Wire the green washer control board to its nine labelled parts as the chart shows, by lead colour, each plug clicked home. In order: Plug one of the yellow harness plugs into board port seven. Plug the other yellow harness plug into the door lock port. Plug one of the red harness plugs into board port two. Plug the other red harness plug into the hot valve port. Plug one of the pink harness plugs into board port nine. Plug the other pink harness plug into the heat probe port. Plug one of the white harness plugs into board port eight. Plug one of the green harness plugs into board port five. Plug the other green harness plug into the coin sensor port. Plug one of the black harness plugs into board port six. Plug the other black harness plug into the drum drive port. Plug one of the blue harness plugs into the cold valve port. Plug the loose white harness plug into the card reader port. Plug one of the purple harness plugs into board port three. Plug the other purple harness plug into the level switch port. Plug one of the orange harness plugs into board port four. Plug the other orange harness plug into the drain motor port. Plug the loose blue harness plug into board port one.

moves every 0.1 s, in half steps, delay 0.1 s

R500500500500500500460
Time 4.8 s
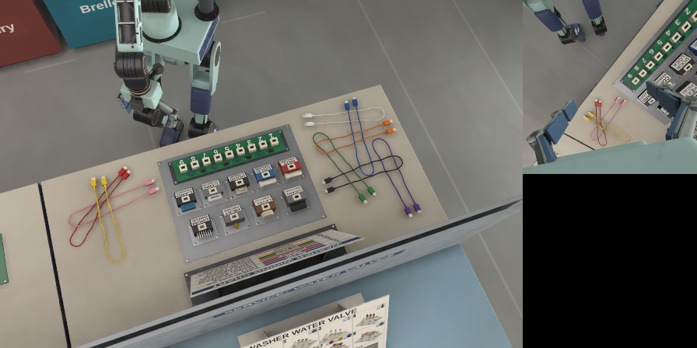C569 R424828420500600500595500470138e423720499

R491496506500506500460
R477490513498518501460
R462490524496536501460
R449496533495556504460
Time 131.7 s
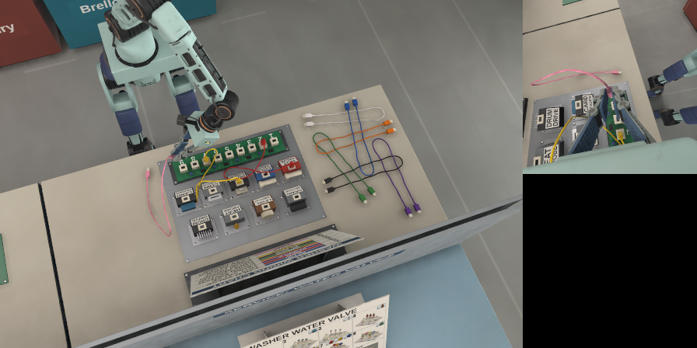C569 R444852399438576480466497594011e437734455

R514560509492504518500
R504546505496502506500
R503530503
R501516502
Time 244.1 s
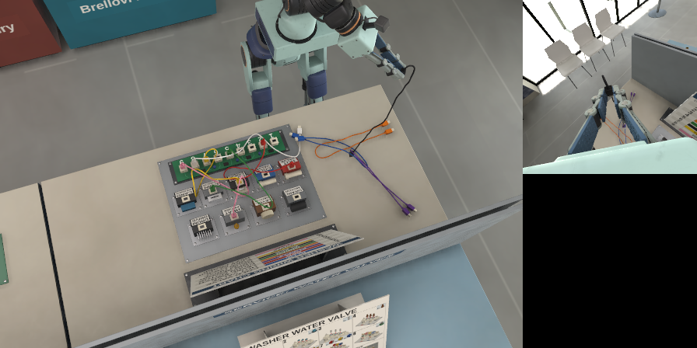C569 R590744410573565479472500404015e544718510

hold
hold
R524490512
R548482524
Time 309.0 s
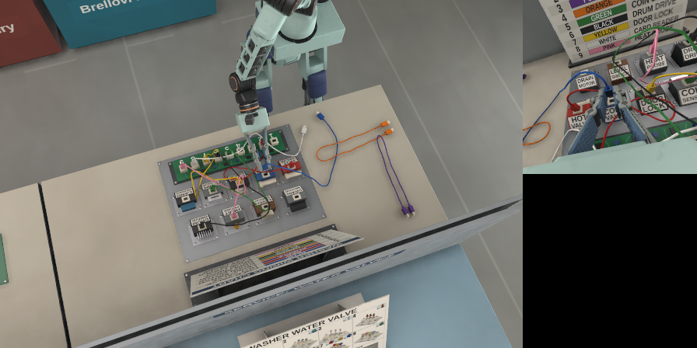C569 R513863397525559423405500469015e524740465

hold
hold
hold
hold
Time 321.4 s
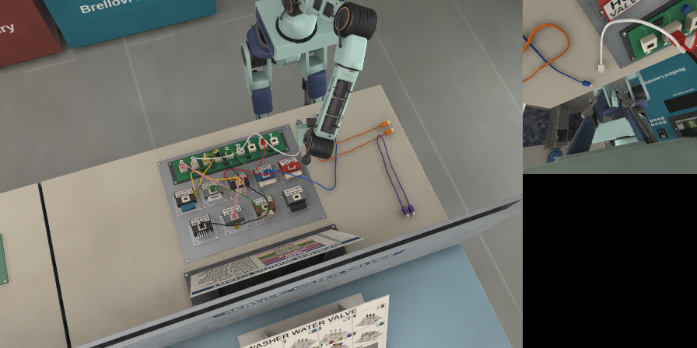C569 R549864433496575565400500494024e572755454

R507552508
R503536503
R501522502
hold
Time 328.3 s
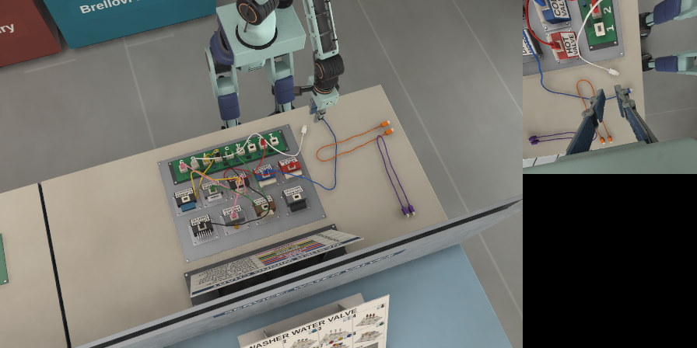C569 R557850436500600501461499592024e529721495

R503476480503486492500
R504480466506472487500
R502490456510458483500
R498506458517446478500
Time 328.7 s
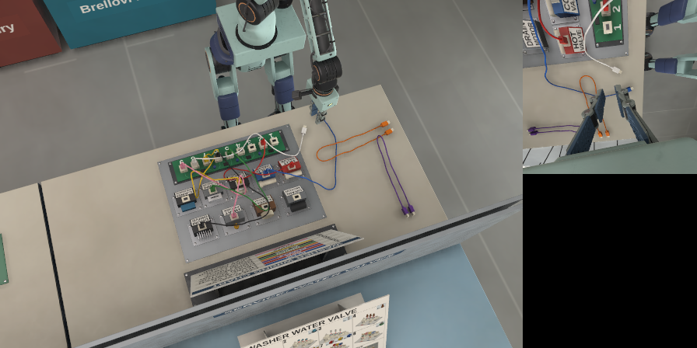C569 R558847432505600503451500587024e528721493

R492522469522438474500
R484544498525430475500
R478562526528430478500
R477576539524442484500
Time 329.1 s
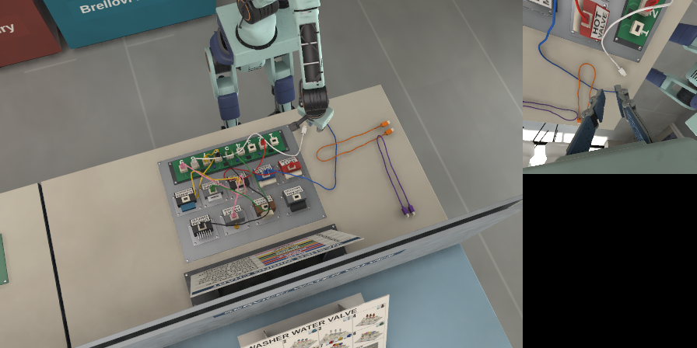C569 R556852426515596524417499556024e529728475

R480578536518458491500
R488570529511474496500
R493558516506488498500
R495542509
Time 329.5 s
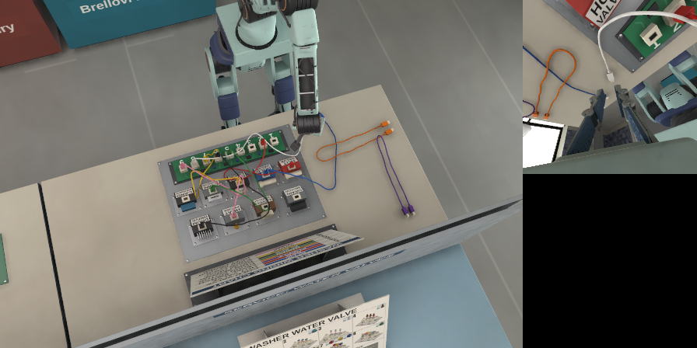C569 R552868434511589544403500526024e531739460

R499526503e494510485
R501514502e491504493
hold
hold
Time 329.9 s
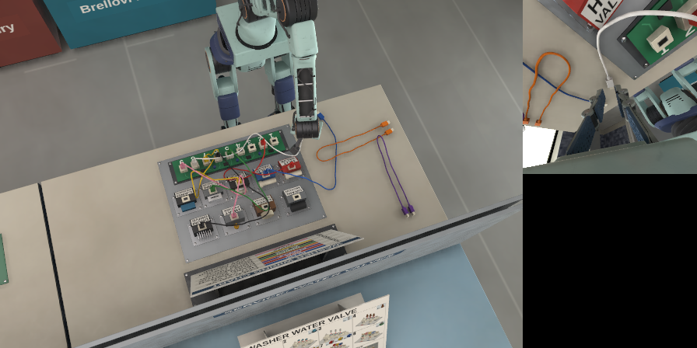C569 R551875435511589545403500524024e531742456

hold
hold
R498504501
R498508501
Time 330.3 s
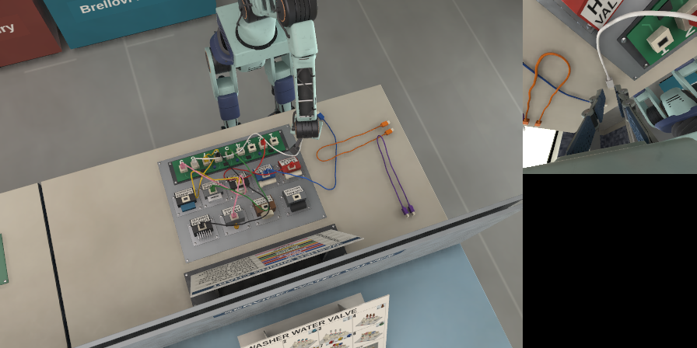C569 R551875435511589544403500524024e531742456

R498512501500498500500e492504490
R498512501e487504490
R496510500e490504491
R496510501e491504493
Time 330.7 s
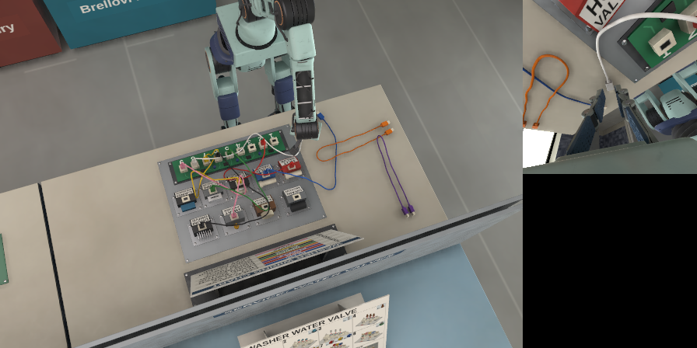C569 R551877435511589544403500523024e529743454

R498512501e491506493
R500512500e490506491
R500510500e490504491
R500510500e491504493
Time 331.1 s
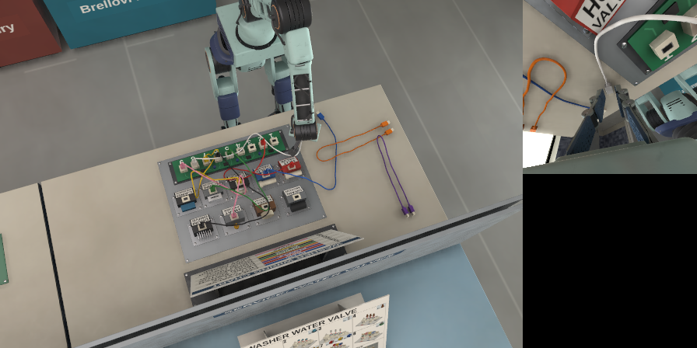C569 R550879435511589544403500523024e528745452

R500510500
R500508500
R500506500
R500506500
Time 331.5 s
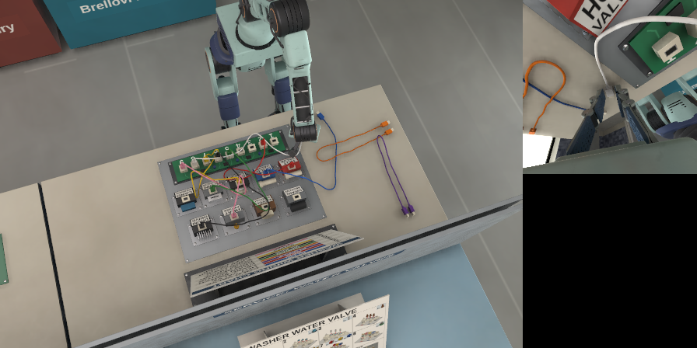C569 R551881435511589544403500523024e527746451

hold
R502504499
R500504500
R500506500
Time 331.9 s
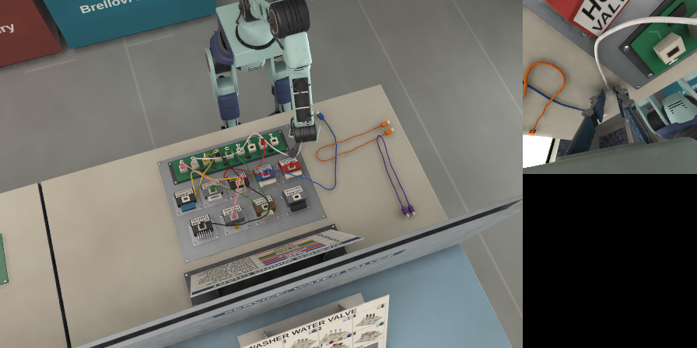C569 R551882435511589544403500523024e527747450

hold
R500500500
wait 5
R500500500500500500476
hold
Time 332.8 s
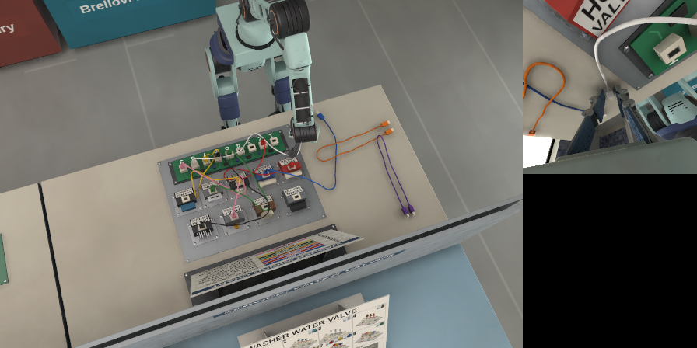C569 R551883435511589544403500523024e527747450

hold
hold
hold
hold
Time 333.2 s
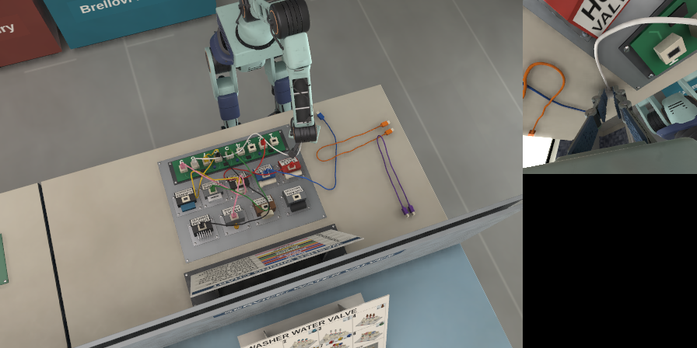C569 R551883435511589544403500523015e527747450

R500496500
R498478501
R496454501
R488424503498506501500
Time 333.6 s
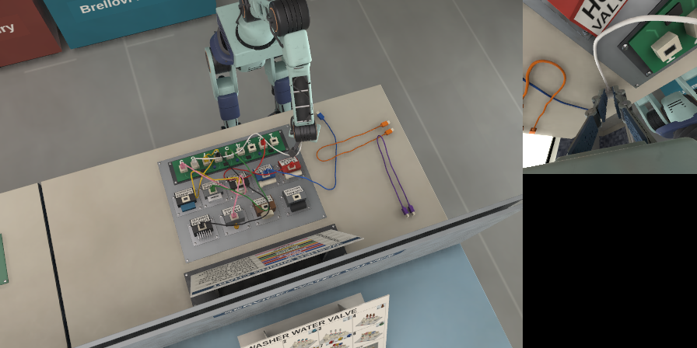C569 R550879435511589544403500523015e526746451

R476404505496516501500
R461396509491540504500
R448400514486562508500
R439412515485578512500
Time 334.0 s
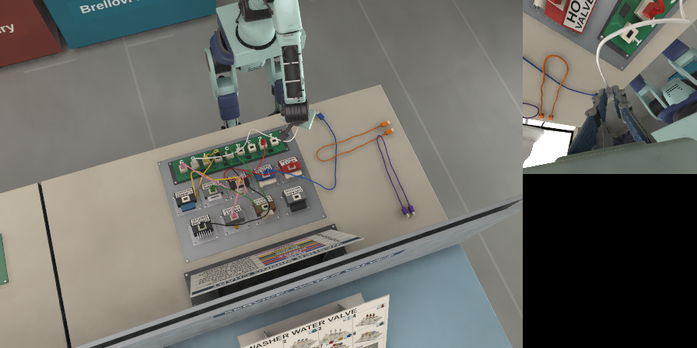C569 R544859437517592535410500544015e520732466

R438430516486582514500
R440444511488584518500
R439452509491584521500
R440460507494584524500
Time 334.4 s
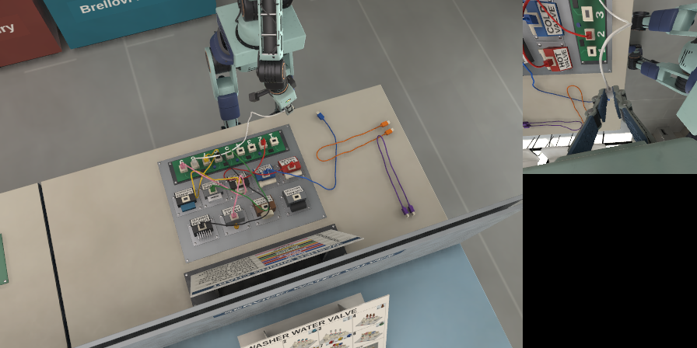C569 R530844440522597511453501588015e511719495

R441466502497586525500
R443472497501584525500
R443474492503584525500
R444478488508586525500
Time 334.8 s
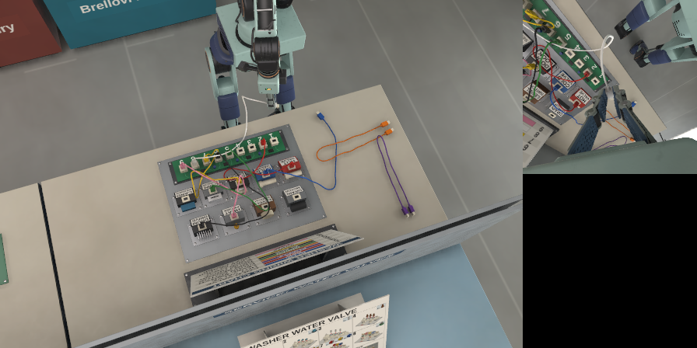C569 R518836440507600499515500599015e507716512

R444482484511586523500
R442486478516586519500
R442488474517586517500
R443490471519584516500
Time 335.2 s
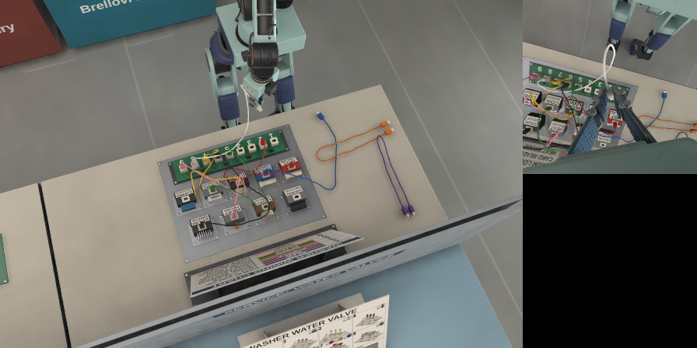C569 R505832436494599508572499569015e508717508

R444492468522584513500
R443496465523584508500
R442498463523586504500
R441498461522584502500
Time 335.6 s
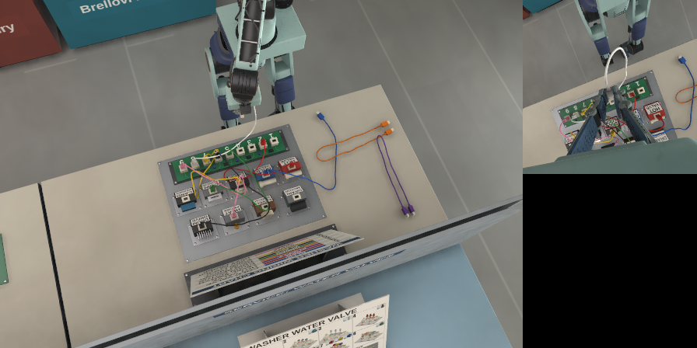C569 R493831429498596528599499512015e508721488

R440500457523584497500
R440502453522586491500
R440506453519586488500
R442508452518584486500
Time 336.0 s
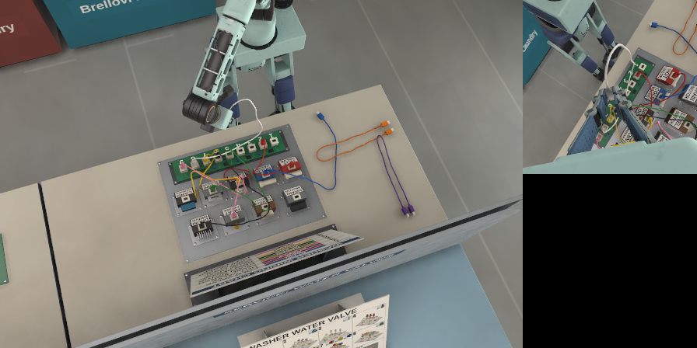C569 R480831420523589539586499450015e502731467

R441508450515586483500
R443510449512586480500
R445512449508586477500
R449514447504586477500
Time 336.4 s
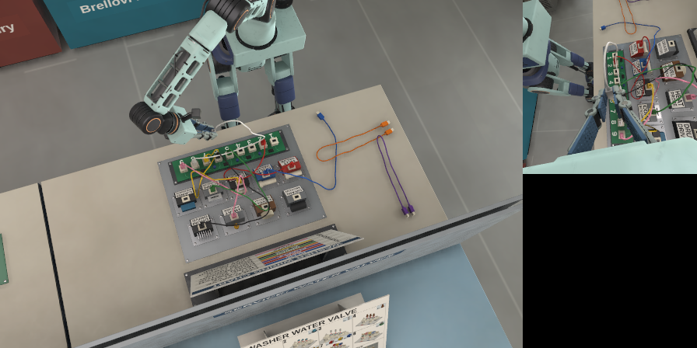C569 R468833409555580523539500408015e487744454

R453518446501586476500
R457520446497586477500e459510512
R458524443494588479500
R461528440489588478500
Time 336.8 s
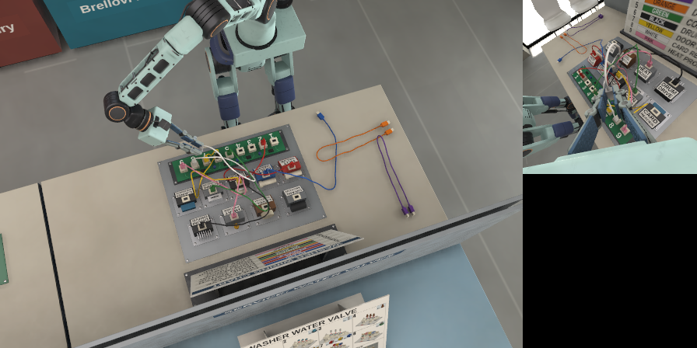C569 R457837397571568483476500403015e474750454

R466532441486588480500
R469542439484588483500
R474550441484586487500
R479560448486574491500
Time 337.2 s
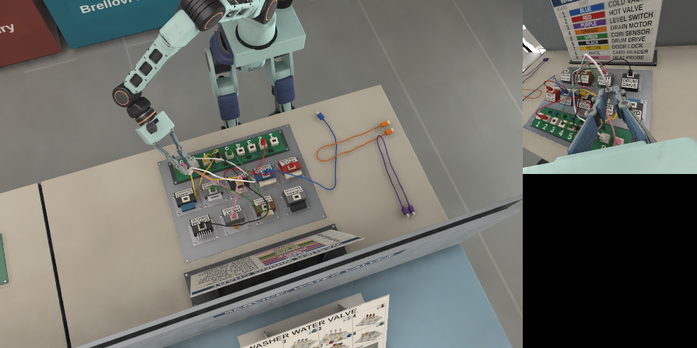C569 R450845384554553435423500436015e470748458

R483566457489558494500e503518480
R486566471495536498500
R493562481498516501500
R498546490
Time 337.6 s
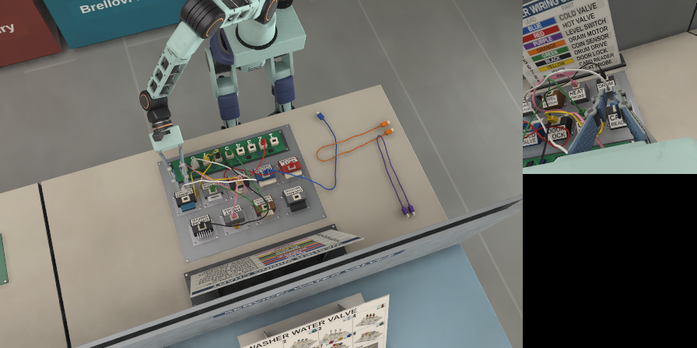C569 R446858376529546416405500468015e470751455

R500530494
R501514497
R502504499500502500500
hold
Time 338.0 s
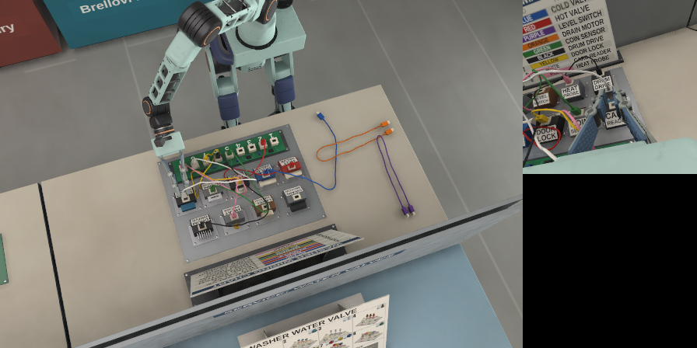C569 R446864374528546416405500469015e468756452

hold
R501500502
R501504502
R501508502
R501512502502500499500
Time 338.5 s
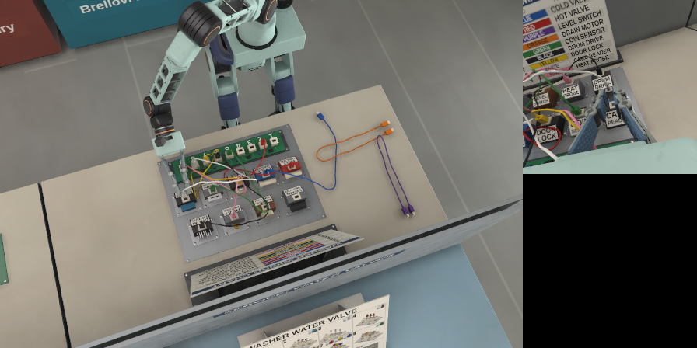C569 R446864375527546415405500469015e468756452

R501512502
R501512502
R501512502
R499510503
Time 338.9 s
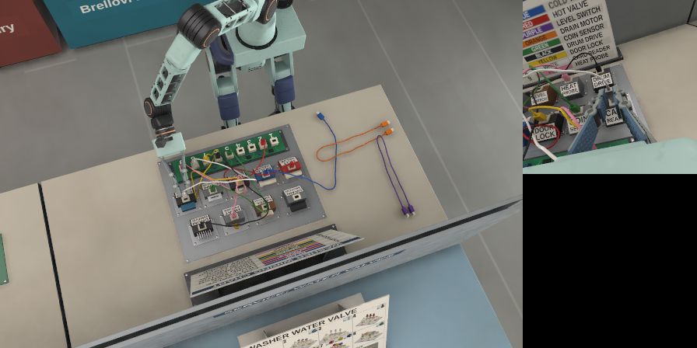C569 R447867375528546416405501469015e467758451

R499510503
R501510502
R502508499
R500504500
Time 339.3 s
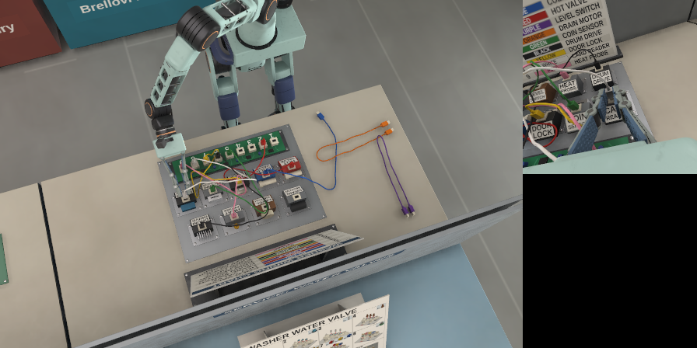C569 R447869375528546416405501469015e467759450

R498502501
R497504499
R499504496502500499500
R500506496
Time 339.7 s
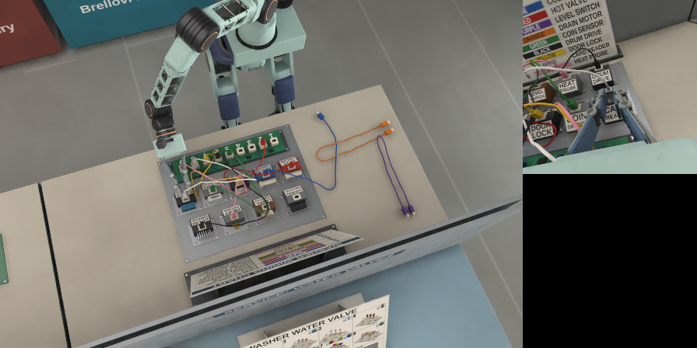C569 R447870375528546416405501469015e466760450

hold
R503508497
hold
R502512499
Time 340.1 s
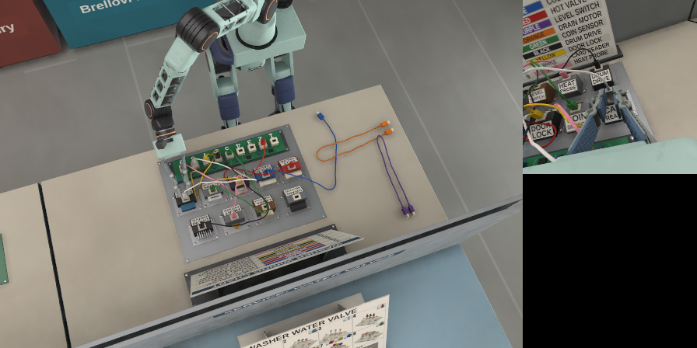C569 R447870375528546416405501469015e466760450

R499514498
R499516498
R501520497
R501522497
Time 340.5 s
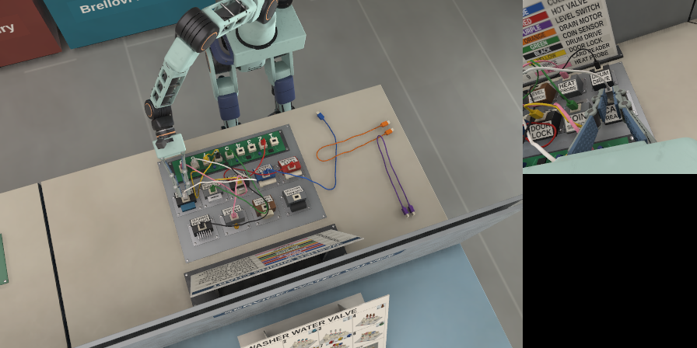C569 R446870375528545415405501469015e466761450

R501526497
R501528497
R499504496503500501500
R501504497504500500500
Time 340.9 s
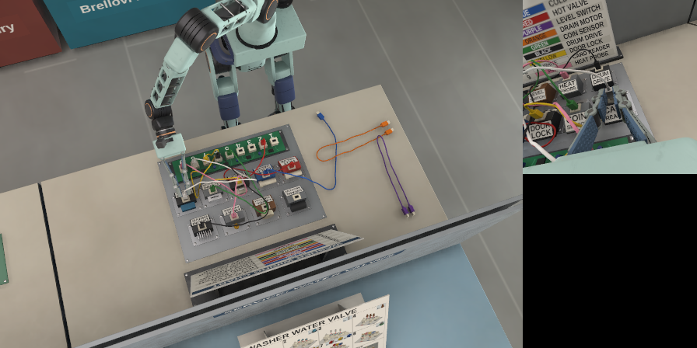C569 R446870375528544415405501469015e465761450

hold
R502504499
hold
hold
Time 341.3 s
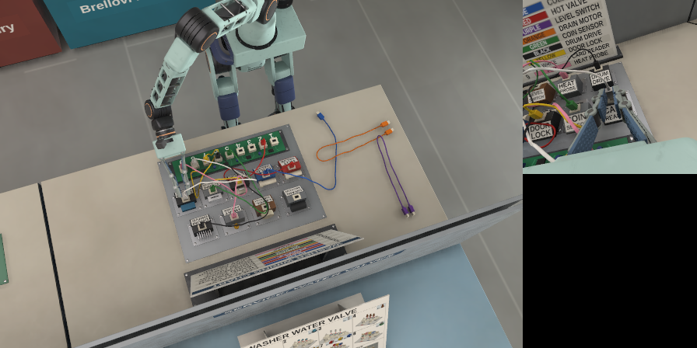C569 R446870375528545415405501469015e466760450

R502504499503500501500
R502502499
hold
R503502501502500499500
